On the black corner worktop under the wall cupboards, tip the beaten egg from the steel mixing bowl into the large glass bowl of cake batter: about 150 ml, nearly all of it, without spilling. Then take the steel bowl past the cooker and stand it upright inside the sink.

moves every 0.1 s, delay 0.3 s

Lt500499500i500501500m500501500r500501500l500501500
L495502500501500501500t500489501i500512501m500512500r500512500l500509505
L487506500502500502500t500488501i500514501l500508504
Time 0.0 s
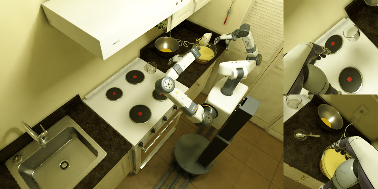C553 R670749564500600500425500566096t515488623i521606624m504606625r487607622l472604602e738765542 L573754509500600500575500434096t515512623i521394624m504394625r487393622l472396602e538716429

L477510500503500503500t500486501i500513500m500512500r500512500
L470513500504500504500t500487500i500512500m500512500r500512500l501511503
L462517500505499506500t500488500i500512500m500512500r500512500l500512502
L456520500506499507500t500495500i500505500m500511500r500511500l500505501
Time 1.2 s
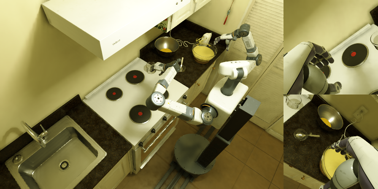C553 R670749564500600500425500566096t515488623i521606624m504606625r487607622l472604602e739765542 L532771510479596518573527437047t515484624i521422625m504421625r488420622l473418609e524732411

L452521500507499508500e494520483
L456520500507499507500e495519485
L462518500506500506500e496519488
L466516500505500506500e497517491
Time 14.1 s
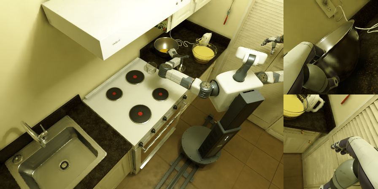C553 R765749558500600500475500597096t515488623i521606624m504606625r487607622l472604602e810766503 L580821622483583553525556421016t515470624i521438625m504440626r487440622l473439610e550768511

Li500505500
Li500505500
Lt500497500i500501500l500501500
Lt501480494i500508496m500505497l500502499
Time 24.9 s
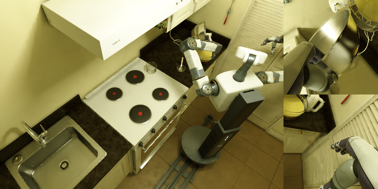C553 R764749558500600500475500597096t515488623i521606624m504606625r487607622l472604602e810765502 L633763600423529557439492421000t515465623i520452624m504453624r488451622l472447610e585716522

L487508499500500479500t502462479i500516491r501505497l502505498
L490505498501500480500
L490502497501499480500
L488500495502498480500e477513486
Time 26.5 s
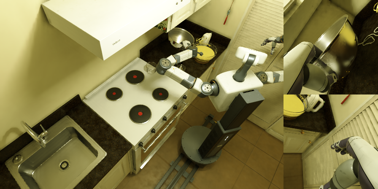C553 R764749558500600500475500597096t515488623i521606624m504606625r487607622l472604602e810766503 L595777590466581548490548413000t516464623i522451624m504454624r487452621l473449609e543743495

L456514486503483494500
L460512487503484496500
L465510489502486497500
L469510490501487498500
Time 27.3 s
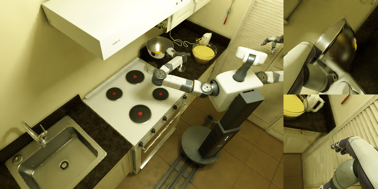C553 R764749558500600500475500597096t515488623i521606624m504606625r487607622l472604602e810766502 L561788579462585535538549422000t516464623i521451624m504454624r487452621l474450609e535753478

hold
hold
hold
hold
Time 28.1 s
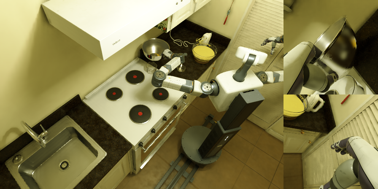C553 R764749558500600500475500597096t515488623i521606624m504606625r487607622l472604602e810765502 L555790577460586533545549426000t516464623i521451624m504454624r488452621l473449609e534754476

hold
hold
Lt500463480i498518491l501503499 B498503503
B494509507
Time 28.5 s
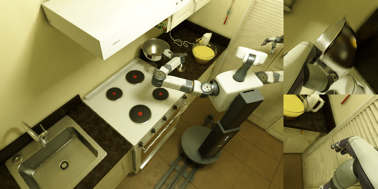C553 R764749558500600500475500597096t515488623i521606624m504606625r487607622l472604602e810765502 L555790577460586532545549425000t516464623i521451624m504454624r488452621l473449609e534754476

B489516512
B485523517
B481530522
B478536527
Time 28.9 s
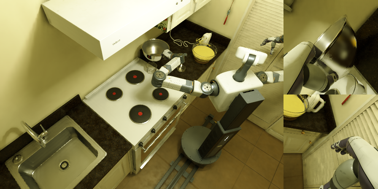C553 R763750558499600500474500597096t515488623i521606624m504606625r487607622l472604602e808765502 L554790575460586532545549425000t516464623i521451624m504454624r488452621l473450609e533754474

B475542531
B472547534
B471553537
B470558540
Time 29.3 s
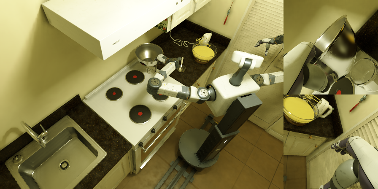C553 R747749553500600500468500595096t515488623i521606624m504606625r487607622l472604602e796765500 L537790557458586529550549428000t516464623i521451624m504454623r488452621l473450609e523754455

B470562543
B471566545
B472569546
Li498518490m502513492r499500500l501503499 B474570546
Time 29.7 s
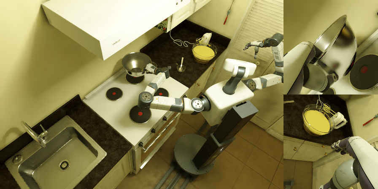C553 R720749542500600499458500591096t515488623i521606624m504606625r487607622l472604602e774765495 L510790525455586525557549434000t516464623i521451625m504454623r488452621l473450609e507754422

B477571546
B479571545
B482569544
Lt499463480r502506497l500503499 B485567542
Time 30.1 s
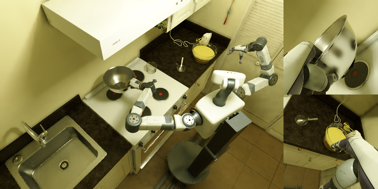C553 R683749528500600500447500585096t515488623i521606624m504606625r487607622l472604602e744765488 L478790483452586519565549442000t516464623i521451624m504454623r488452621l473450609e489754380

B488564540
Lr501504498 B490558537
L502498501500500502500 B493552534
Lr501502499l501503499 B495546529
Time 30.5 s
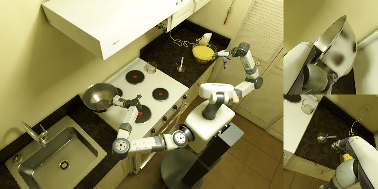C553 R647749511500600500437500577096t515488623i521606624m504606625r487607622l472604602e712765480 L450790440450586513572549451000t516465623i521451624m504454624r487453621l473450609e473754340

B497540525
B498533521
B499525516
B499517511
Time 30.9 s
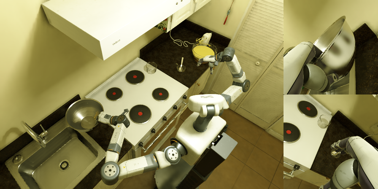C553 R619749497500600500429500571096t515488623i521606624m504606625r487607622l472604602e687765472 L430790407449586508576549458000t516465623i521451624m504454624r488454621l472451609e463754310

B500509505
hold
Lr500501499l502503499
hold
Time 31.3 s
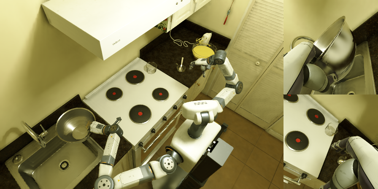C553 R605749489500600500426500567096t515488623i521606624m504606625r487607622l472604602e674765468 L420791390449586505578549462000t516465623i521451624m504454624r488454621l472452609e458754295

hold
hold
hold
hold
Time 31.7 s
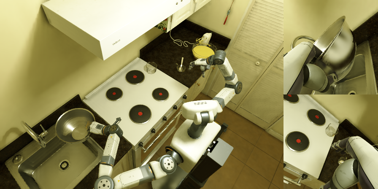C553 R605749490500600500426500567096t515488623i521606624m504606625r487607622l472604602e674765468 L420790391449586505578549462000t516465623i521451624m504454624r488453620l473452609e458754295

hold
Li498519490r500501500l502503498
hold
L500500499
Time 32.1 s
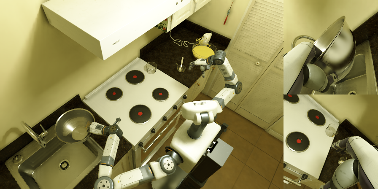C553 R605749489500600500426500567096t515488623i521606624m504606625r487607622l472604602e674765468 L420790390449586505578549462000t516465623i521451624m504454624r488454620l473452609e458754295

L497506496500498499500
L492514493500495496500
L487522489500493494500
L483527486500491493500
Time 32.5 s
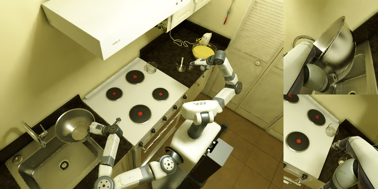C553 R605749489500600500426500567096t515488623i521606624m504606625r487607622l472604602e674765468 L420790390449586505578549462000t516465623i521451624m504454624r488454621l473452608e458754295

L477531482500489493500
L470533479500488493500
L465533478501488495500e500506499
L461533476501488497500e499504502
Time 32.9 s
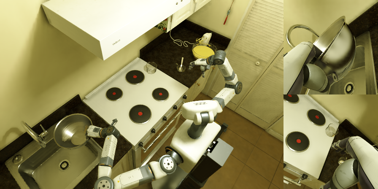C553 R605749490500600500426500567096t515488623i521606624m504606625r487607622l472604602e674765468 L415799386456590500585542469000t516465623i521451624m504454624r488454621l473452608e458756294

L459530477501488498500e498505504
L459529477500489499500
L459530477500489499500
L460532477500489500500i498520489r500500501l503503499
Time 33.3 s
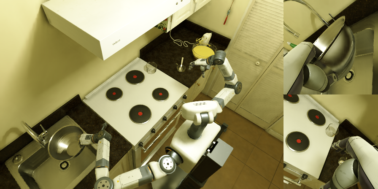C553 R605749489500600500426500567096t515488623i521606624m504606625r487607622l472604602e673766468 L402813377465594495593534485000t516465623i521451624m504454624r488454621l473452608e457759295

L461533479500490500500
L464535480500491500500
L469535483500493501500r500502499l502503498
L475535486500495501500e495514520
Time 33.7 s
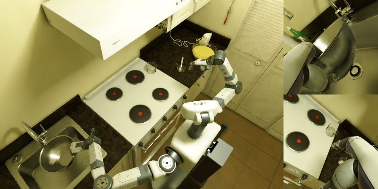C553 R605749489500600500426500567096t515488623i521606624m504606625r487607622l472604602e674765468 L383828366470595489595530502000t516465623i521451624m504454624r488453622l473452609e455764300

L481533489500496501500e496514519
L485530492e497515517
L489527494500499502500e498513515
L491522495499499502500e499513513
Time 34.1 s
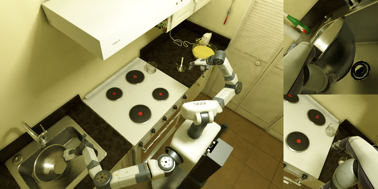C553 R605749489500600500426500567096t515488623i521606624m504606625r487607622l472604602e674765468 L372841359473595487595529510000t516465623i521451624m504454624r487454622l473452608e454769305

L493517496e500511510
L496515497
L497512498500499501500
L499512499r500501500l501502499
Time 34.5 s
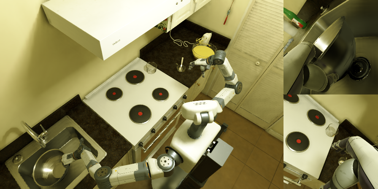C553 R605749489500600500426500567096t515488623i521606624m504606625r487607622l472604602e674766468 L367854356473595486595529513000t516465623i521451624m504454624r487454621l473452608e453775313

L500512500
L502514501
L502513501500500501500
L502512500
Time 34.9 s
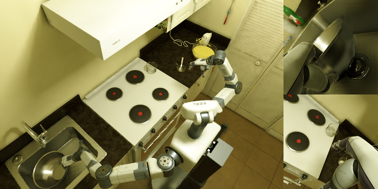C553 R605749489500600500426500567096t515488623i521606624m504606625r487607622l472604602e674765468 L365859355473595486595529514000t516464623i521451624m504454624r487454622l473452608e453778315

L500507500t496470486i499517491m501511493r500500499l499500500
L500504500500500499500t495475489i499514493m501509494r500499500
L500501500t495474489m501508495
Lt494472487i500516492m500507496r501504498l500498501
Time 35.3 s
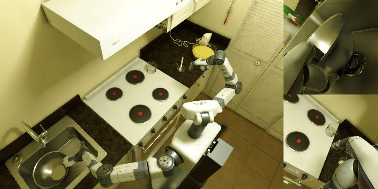C553 R605749490500600500426500567096t515488623i521606624m504606625r487607622l472604602e674765468 L366864356472595486594530514000t516465623i521451624m504454624r487454622l474453607e454781317

Lt494473488i501515492
Lt496472487i500516492m501508495r501503498
Lt497467484i499518490m501509494
Lt498464481i499520489m501511493r501503499
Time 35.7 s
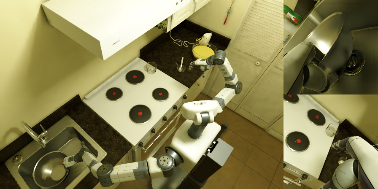C553 R605749490500600500426500567096t515488623i521606624m504606625r487607622l472604602e674765468 L366865356472595486595529514000t514465624i519451624m504454624r487453621l473453608e454782317

Lt499462480m503513491r501503499
Lm502512492
L500501501500501499500m501511493
hold
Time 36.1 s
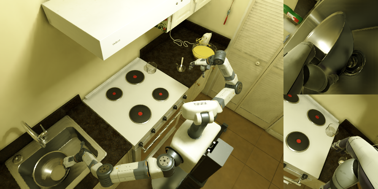C553 R605749489500600500426500567096t515488623i521606624m504606625r487607622l472604602e674765468 L366865355472595486595530514000t514465624i521451624m504454623r488454621l473451608e454782317

Lt500463481m501510494
Lt498481493i499510495m500505497r500501499
Lt500501500i500499500m500499500r500499500
Lt500502500i500498500m500498500r500497500l500497500
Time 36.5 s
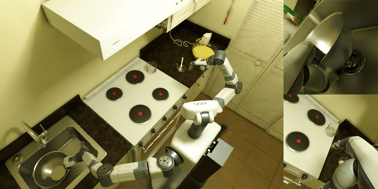C553 R605749489500600500426500567096t515488623i521606624m504606625r487607622l472604602e674765468 L366865356473595486595529513000t515465624i521451624m504454623r488455621l473451608e454782317

Lt500504500i501496500m501496500r500495500l499495500
Lt499510499i500486500m500487500r499481501l499483501
Lt499521500i500476501m500476502r499477501l499477501
Lt500516500i500480501m500481501r500483500
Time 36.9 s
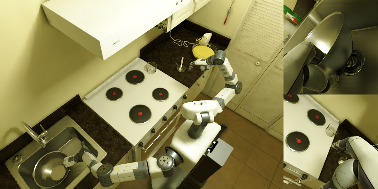C553 R605749490500600500426500567096t515488623i521606624m504606625r487607622l472604602e674765468 L366865356473595486595529513002t515468624i520449624m504453624r488453621l473451608e454782317

Lt500505500m500485501r501487500l500489500
Lt501497500l501494500
Lr500495500
Lm500498500
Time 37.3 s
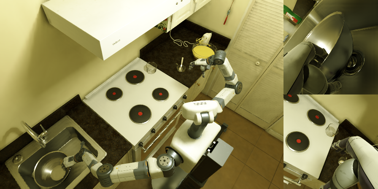C553 R605749489500600500426500567096t515488623i521606624m504606625r487607622l472604602e674765468 L366865356473595486595529513040t514485624i521428625m504432625r487431622l472428610e454782317

hold
L501495500
L503487500
L505478500
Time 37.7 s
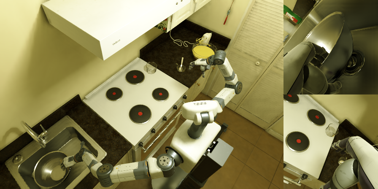C553 R605749489500600500426500567096t515488623i521606624m504606625r487607622l472604602e674765468 L366865356473595486595529513042t515482624i521425625m504425625r488424622l473423610e454782317

L507472501e498481487
L509465501
L512459502
L516456502
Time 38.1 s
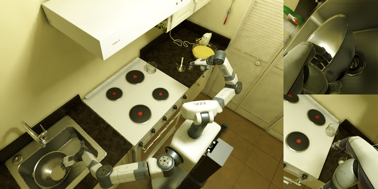C553 R605749490500600500426500567096t515488623i521606624m504606625r487607622l472604602e674765468 L367860356473595486595529513042t515482624i521425625m504425625r488424622l473423610e454779314

L520453503
L522454503
L522457503e504482482
L520462503e505485486
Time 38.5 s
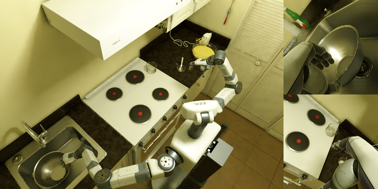C553 R605749490500600500426500567096t515488623i521606624m504606625r487607622l472604602e674765468 L372845356473595486595529513042t515482624i521425625m504425625r488424622l473423610e454770306

L518466503e504488489
L516470502e503491492
L514473502
L512478502
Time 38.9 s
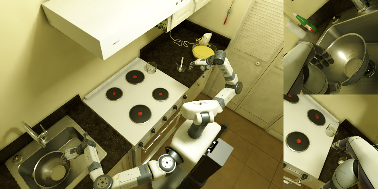C553 R605749489500600500426500567096t515488623i521606624m504606625r487607622l472604602e674765468 L381827358472595486595529513042t515482624i521425625m504425625r488424622l473423610e456763297

L510482502
L506488501
L502494500
L500499500
